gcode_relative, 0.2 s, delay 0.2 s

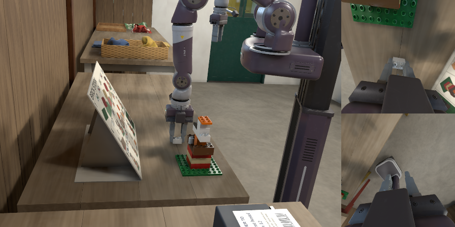R 286 -362 323, 0 0 -100, -33 -94 0, 37. L 335 245 28, 0 0 -100, 95 32 0, 31. Base. Camera 142 1306 525, 19 -92 -35, -97 -23 7

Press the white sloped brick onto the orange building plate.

T2 G91 G1 X-0.8 Y2.3 Z30.0 A0.1 B-0.2 C-12.2 S20.6
